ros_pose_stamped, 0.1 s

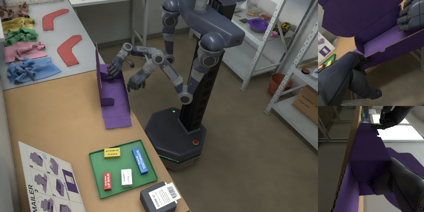R 525 -139 41, 85 10 -51, 11 92 36, 0, tips 16 47 121, 23 60 122, 6 44 75, -10 40 66, -21 39 60. L 409 46 65, 0 -1 -100, -100 0 0, 51, tips 15 -2 124, 15 -92 125, 6 -44 74, -10 -40 66, -21 -39 59. Base. Camera 884 1059 1087, -38 -59 -72, -89 45 10
right_pose: {position: {x: 0.5245, y: -0.1385, z: 0.0414}, orientation: {x: 0.139, y: 0.857, z: 0.135, w: 0.477}}
right_gripper: {position: 0.0000}
right_thumb: {thumb_x: 0.0164, thumb_y: 0.0473, thumb_z: 0.1205}
right_index: {index_x: 0.0226, index_y: 0.0603, index_z: 0.1220}
right_middle: {middle_x: 0.0064, middle_y: 0.0442, middle_z: 0.0752}
right_ring: {ring_x: -0.0098, ring_y: 0.0399, ring_z: 0.0664}
right_little: {little_x: -0.0210, little_y: 0.0395, little_z: 0.0596}
left_pose: {position: {x: 0.4091, y: 0.0464, z: 0.0652}, orientation: {x: 0.708, y: -0.706, z: 0.002, w: 0.003}}
left_gripper: {position: 0.0512}
left_thumb: {thumb_x: 0.0146, thumb_y: -0.0016, thumb_z: 0.1245}
left_index: {index_x: 0.0147, index_y: -0.0919, index_z: 0.1250}
left_middle: {middle_x: 0.0064, middle_y: -0.0436, middle_z: 0.0742}
left_ring: {ring_x: -0.0099, ring_y: -0.0404, ring_z: 0.0658}
left_little: {little_x: -0.0213, little_y: -0.0388, little_z: 0.0593}
base: {forward: 0.0000, left: 0.0000, turn_left: 0.000}

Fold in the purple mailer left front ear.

right_pose: {position: {x: 0.5242, y: -0.1372, z: 0.0352}, orientation: {x: 0.135, y: 0.855, z: 0.135, w: 0.481}}
right_thumb: {thumb_x: 0.0200, thumb_y: 0.0649, thumb_z: 0.1114}
right_index: {index_x: 0.0204, index_y: 0.0420, index_z: 0.1130}
right_middle: {middle_x: 0.0065, middle_y: 0.0437, middle_z: 0.0745}
right_ring: {ring_x: -0.0099, ring_y: 0.0398, ring_z: 0.0664}
right_little: {little_x: -0.0215, little_y: 0.0395, little_z: 0.0588}
left_pose: {position: {x: 0.4091, y: 0.0577, z: 0.0877}, orientation: {x: 0.705, y: -0.709, z: -0.001, w: 0.000}}
left_gripper: {position: 0.0329}
left_thumb: {thumb_x: 0.0146, thumb_y: -0.0136, thumb_z: 0.1245}
left_index: {index_x: 0.0147, index_y: -0.0776, index_z: 0.1256}
left_middle: {middle_x: 0.0065, middle_y: -0.0438, middle_z: 0.0735}
left_ring: {ring_x: -0.0099, ring_y: -0.0405, ring_z: 0.0660}
left_little: {little_x: -0.0210, little_y: -0.0389, little_z: 0.0593}
